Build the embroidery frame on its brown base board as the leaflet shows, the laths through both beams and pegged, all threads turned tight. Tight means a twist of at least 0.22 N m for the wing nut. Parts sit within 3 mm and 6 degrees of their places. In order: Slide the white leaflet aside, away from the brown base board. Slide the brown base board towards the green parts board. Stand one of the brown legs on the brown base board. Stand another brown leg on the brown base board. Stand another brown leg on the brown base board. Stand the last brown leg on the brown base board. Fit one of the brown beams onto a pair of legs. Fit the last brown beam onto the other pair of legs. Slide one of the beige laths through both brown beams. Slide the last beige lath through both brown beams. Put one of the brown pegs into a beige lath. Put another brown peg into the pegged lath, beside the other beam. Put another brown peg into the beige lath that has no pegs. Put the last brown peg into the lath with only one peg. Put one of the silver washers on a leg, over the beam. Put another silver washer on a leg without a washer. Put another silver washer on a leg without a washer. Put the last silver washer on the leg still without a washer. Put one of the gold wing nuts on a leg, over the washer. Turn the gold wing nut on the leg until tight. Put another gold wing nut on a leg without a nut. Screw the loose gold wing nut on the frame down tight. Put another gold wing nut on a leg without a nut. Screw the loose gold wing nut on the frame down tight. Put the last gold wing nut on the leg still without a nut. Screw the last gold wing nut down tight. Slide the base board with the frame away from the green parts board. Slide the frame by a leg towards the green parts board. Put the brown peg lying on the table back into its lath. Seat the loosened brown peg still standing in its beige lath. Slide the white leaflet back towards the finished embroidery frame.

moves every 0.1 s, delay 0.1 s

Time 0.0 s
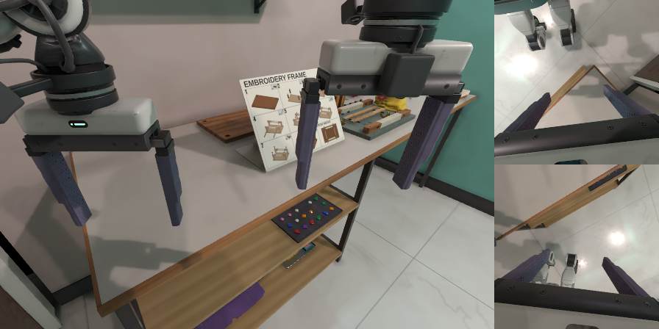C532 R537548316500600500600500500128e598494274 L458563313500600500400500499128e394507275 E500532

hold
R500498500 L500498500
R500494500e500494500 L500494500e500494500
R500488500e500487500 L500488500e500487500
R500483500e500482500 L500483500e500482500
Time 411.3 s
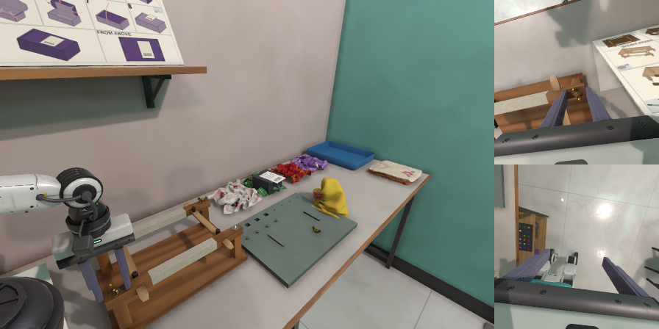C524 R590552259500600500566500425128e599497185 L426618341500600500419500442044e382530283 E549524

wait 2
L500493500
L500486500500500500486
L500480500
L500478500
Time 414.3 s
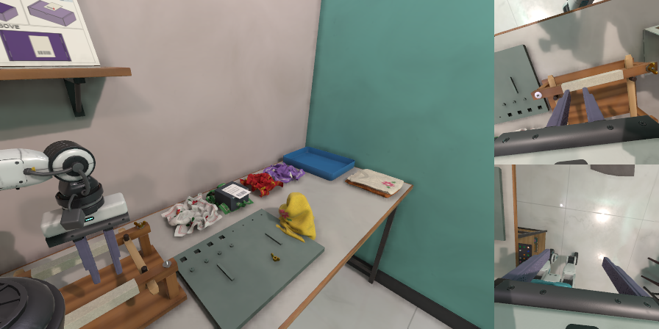C524 R590552259500600500566500425128e599497185 L426605341500600500419500442030e382527280 E549524

hold
L507499504500493500500
L517499509500484500500
L526502514500475500500
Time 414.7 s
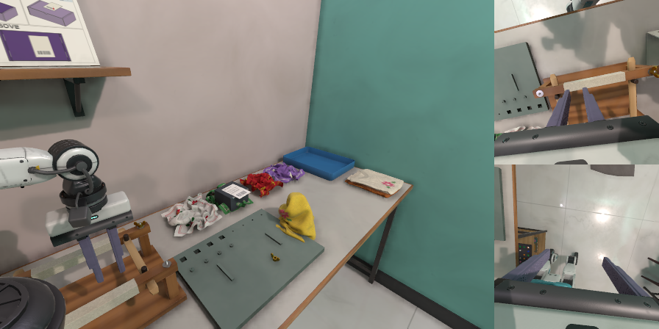C524 R590552259500600500566500425128e599497186 L428605342500600500424500436030e383527282 E549524

L533506517500468500500
L537509519500464500500e512507543
L538511520500462500500e515511544
L538512520501462500500e519512543
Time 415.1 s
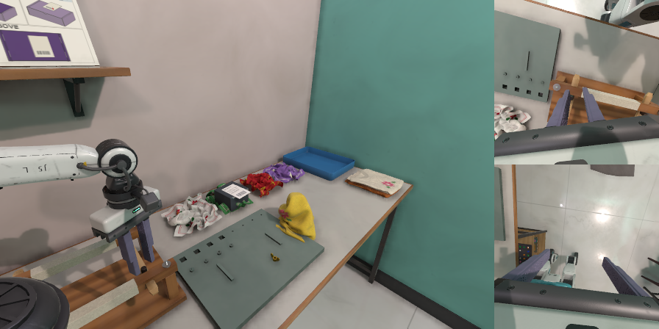C524 R590552259500600500566500425128e599497185 L445609351500600499470499404030e389529303 E549524

L539512521501462500500e519516540
L539512520501462500500
L538512520501463500500
L538512520501463500500
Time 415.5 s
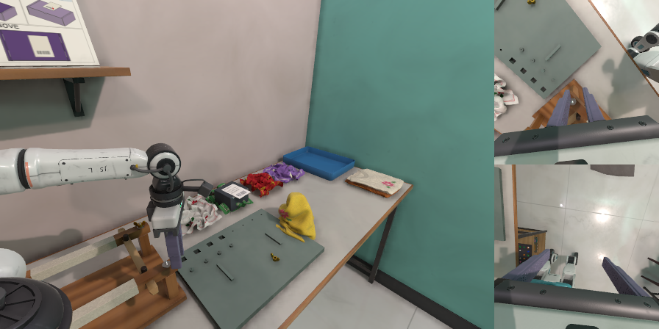C524 R590552259500600500566500425128e599497185 L462614360499600499527499404030e399537321 E549524

L538512520501462499500
L538512520501462499500
L538512520501462500500
L538512520501462500500
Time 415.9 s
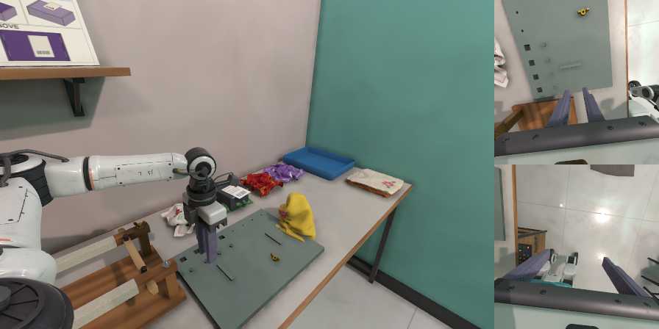C524 R590552259500600500566500425128e599497185 L477619368500600499571500429030e409544331 E549524

L538512520501463500500
L539512520501463500500
L538512520501462500500e540515516
L538512521501462500500
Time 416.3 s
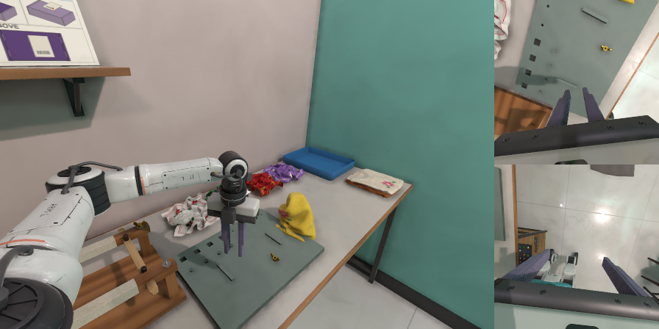C524 R590552259500600500566500425128e599497185 L494625376500600499598500480030e426554341 E549524

L538512521501463500500
L538513520501463500500
L538512520502463500500
L535510519502466500500
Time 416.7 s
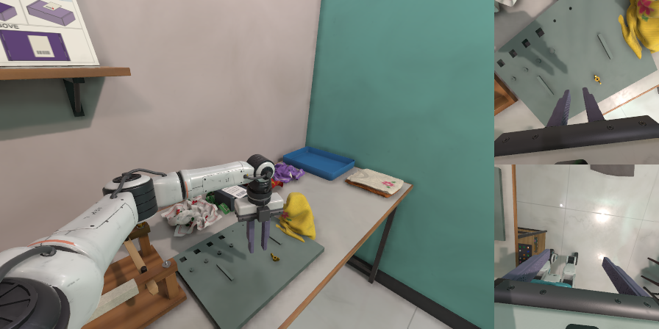C524 R590552259500600500566500425128e599497185 L511630385499600499593501537030e445560346 E549524

L530509516501471499500
L521506512501479499500
L512504508501487500500
L505502504
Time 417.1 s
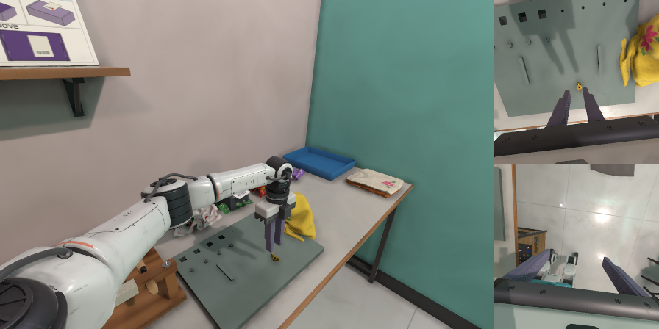C524 R590552259500600500566500425128e599497185 L522634391500600499572501569030e462563346 E549524

L501500502501499500500
hold
L500500500
L500501500
L501508500500501500500
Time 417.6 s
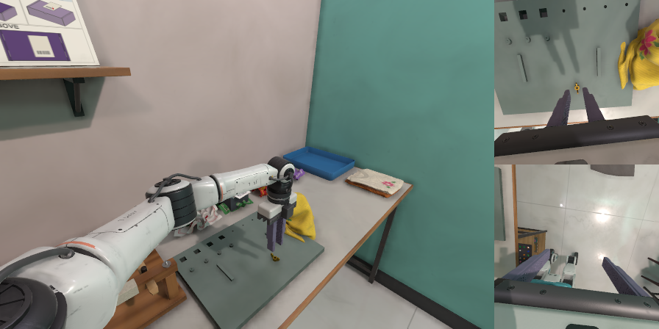C524 R590552259500600500566500425128e599497185 L523634392500600500570500571030e464563346 E549524

L501516499500502499500
L501519499500502499500
L500519500500502500500
L501519500
